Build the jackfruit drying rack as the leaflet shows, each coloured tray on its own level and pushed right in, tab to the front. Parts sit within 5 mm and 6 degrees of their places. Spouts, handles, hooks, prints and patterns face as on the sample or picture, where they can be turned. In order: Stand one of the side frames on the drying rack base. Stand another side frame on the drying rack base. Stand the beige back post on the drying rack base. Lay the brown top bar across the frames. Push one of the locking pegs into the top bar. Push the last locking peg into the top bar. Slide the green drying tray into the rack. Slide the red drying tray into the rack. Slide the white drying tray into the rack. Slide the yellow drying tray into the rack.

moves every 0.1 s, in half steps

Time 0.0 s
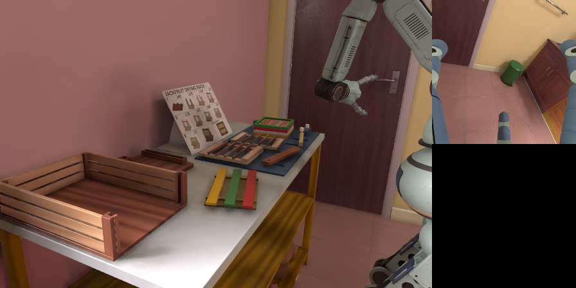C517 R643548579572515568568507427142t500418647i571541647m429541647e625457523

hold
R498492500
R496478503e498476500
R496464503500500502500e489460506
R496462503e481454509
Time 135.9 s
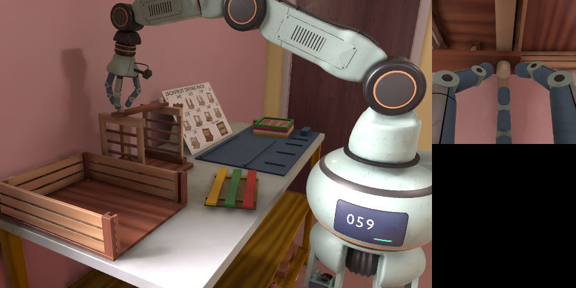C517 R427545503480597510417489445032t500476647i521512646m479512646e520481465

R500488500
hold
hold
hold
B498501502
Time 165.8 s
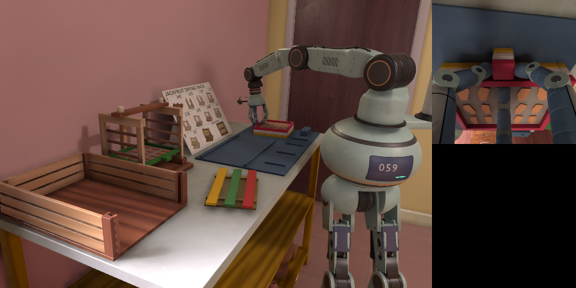C517 R557600674514599496577492563030t500476647i519512648m482511647e593515606

Rm505497500
Rt500503499i496498498m502499499
Rt500515495i482490491m515492492
Rt500525489i470483481m527485481
R500500500t500530483i464478471m534480472
R500492500t500524488i470480479m527484480
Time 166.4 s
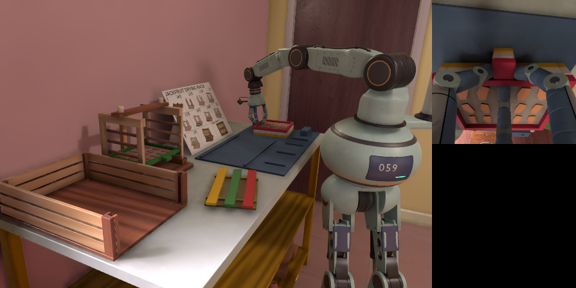C517 R557600674514599495577492563022t500479646i516512646m487507645e593515606

R500482500t500520490i475482483m523487485
R500472500t500520490i476481483m522489486
R500464500i476480483
R500466500t500522489i475479481m524488484
R500470500t500525487i472477478m527487481
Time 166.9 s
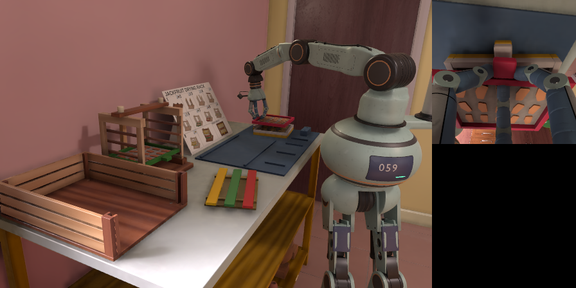C517 R557592674513599496577492563022t500478646i516512646m486507645e594509606

R500484500t500527485i469476474m530485478
Rt500528484i468475472m531485476
hold
hold
R498494486498496500500
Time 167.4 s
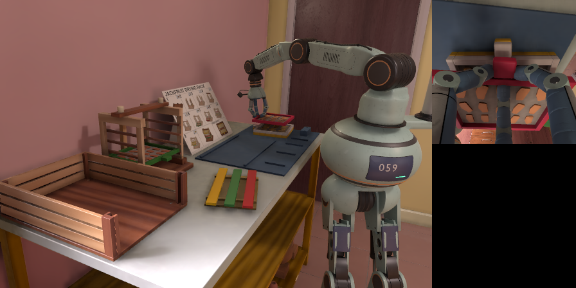C517 R557591674513599495577492563022t500479646i516512646m487507645e594508606

R495486470498490500500
R490480453500484500500i468474472
R488480439500478500500
R488484429500472500500
R489486423500466498500
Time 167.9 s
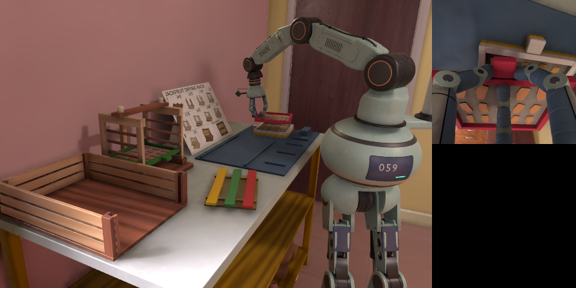C517 R554587659514599498563493577021t500479646i516512646m487507645e591489598

R489488423500464498500t500528483i469473472m530486477
R487490421498464500500
R487492421498466500500
R487494423500466498500
R485494421500464498500
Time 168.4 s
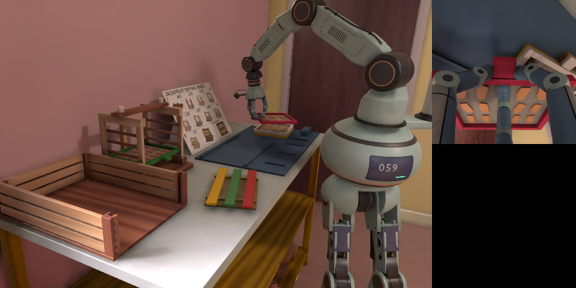C517 R550585637514599504533492594021t500479646i516512646m487507645e588472585

R485494421498464500500
R485494421498464500500
R487494421498464500500
R485496421500464500500
R485496423500464500500i469472472m530487478
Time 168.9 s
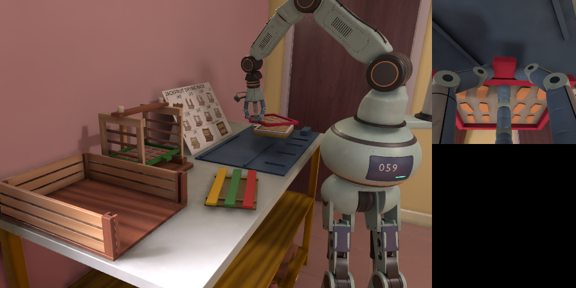C517 R546584616511599508499492600021t500479646i516512646m487507645e586462571

R485496423500464498500
R485496423500464498500
R486498425498466500500
R485498423498466500500
R485496423500464500500t500529483m528487479
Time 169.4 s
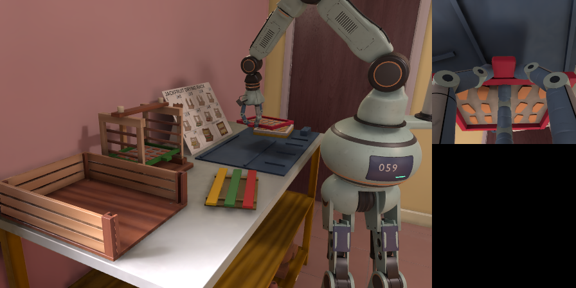C517 R542583595508599512466492594021t500479646i517511646m488508645e584456558

R483496422500464500500
R484498424500464500500
R484498424500464498500
R484498424498464498500
R483498420498464500500
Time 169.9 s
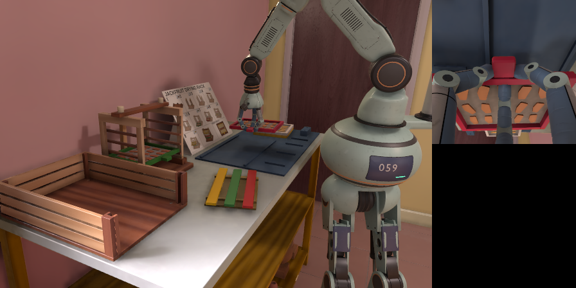C517 R537583574504599514436492577021t500479646i517511646m488508645e583452545

R483498422500464500500i468472471m527487480
R481498422500462500500
R481500422500464500500
R481498422500464500500
R481498422500464500500
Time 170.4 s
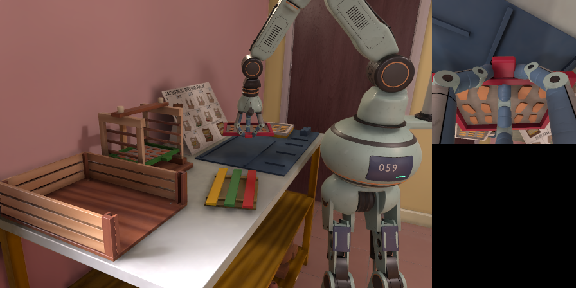C517 R532582552499599515414492550021t500479646i518511646m488508645e583451532

R479498422498462500500
R480500424498464500500m526487481
R480500424500464500500
R478500425500464500500
R478498425500464500500
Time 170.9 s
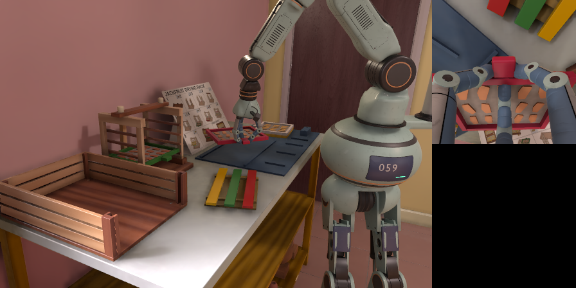C517 R526582531494599514402492518021t500479646i518511646m488508645e582451521

R478498427500464500500
R476500427500464500500m526488482
R474500427500464500500
R472500430500464502500
R470500430498464502500
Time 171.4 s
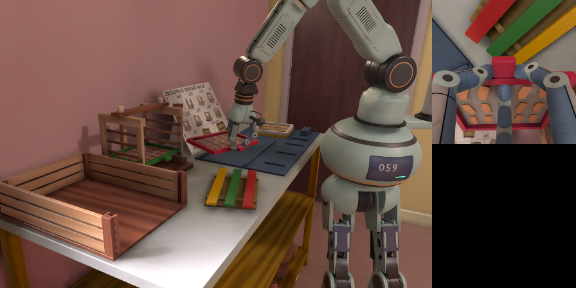C517 R518582511490599512402492484022t500479646i518511646m488508645e581454511

R468500428498464500500
R464500431500466500500
R459500436500466500500i467472470m525488483
R455500449500470500500
R453500459500476502500
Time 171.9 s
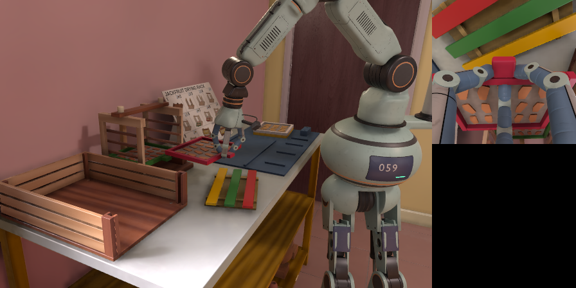C517 R508582494487599509411492455022t500479646i517511646m488508645e578460504

R457500473500482502500
R465500483498488500500
R480498491498494500500
Rm524488484
R500498500500500502500
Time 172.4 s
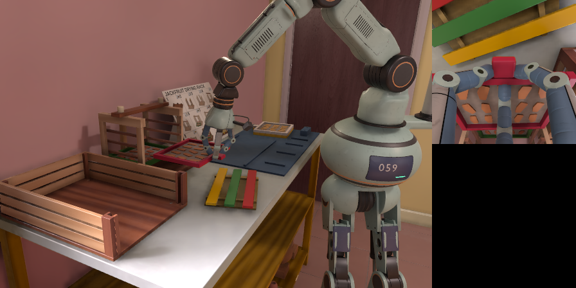C517 R502582490487599507415492448022t500479646i517511646m488508645e574464502

hold
R498500500500500502500
R494500503
R489500506500500502500
R480500511499500504500
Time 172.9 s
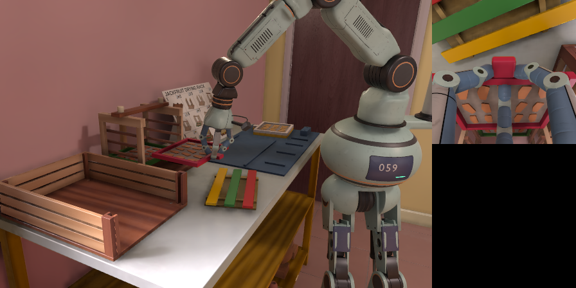C517 R500582491485599507415491448022t500479646i517511646m488508645e574464503

R470502517499498504500
R461502523m523489485
R452500526
R440500532
R433500537
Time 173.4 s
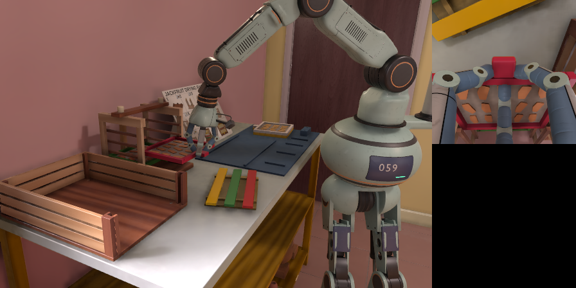C517 R487583499484599506416490447022t500479646i517511646m488508645e568470507

R429500540
R428502540
R429502538
R433500537
R444500531
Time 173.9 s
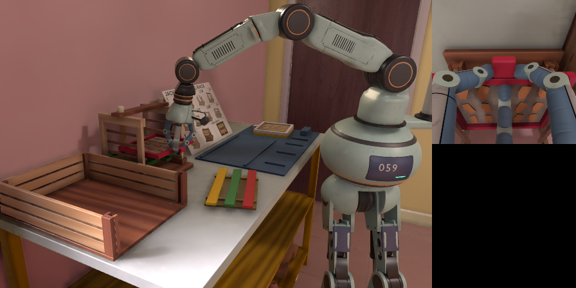C517 R468583509484599506415490447022t500479646i517511646m488508645e558486513

R459502525t501529482i467471469m522489486
R478500514
hold
hold
hold
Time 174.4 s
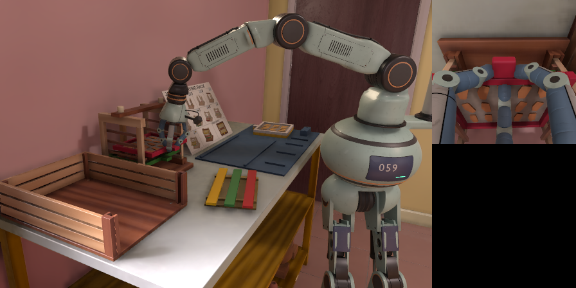C517 R464583512484598506416490447022t500479645i517511646m488508645e556492516

R496500501
R490500502500500502500
R485502507
R481502509500500502500
R477502510
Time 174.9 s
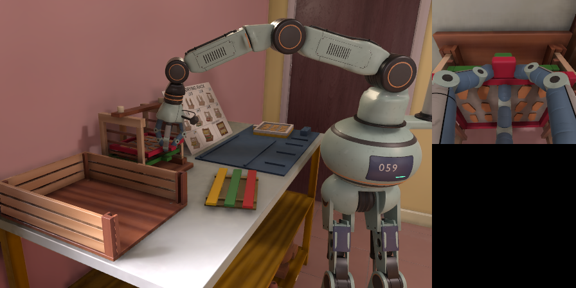C517 R460583513483598506416489447022t500479645i517511646m488508645e554496516

R477504510t501529483m521489487
R481502509
R489502508
hold
R498500500
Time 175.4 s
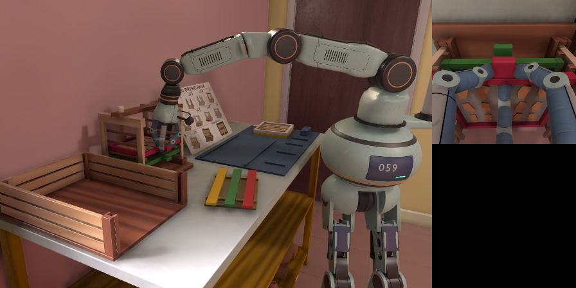C517 R457584515483598506416489447022t500479645i517511646m488508646e552503518

hold
hold
Rt501523488i471479478m516492491
Rt500508497i490491495m506497498
Rt500499500i501500500m499500500
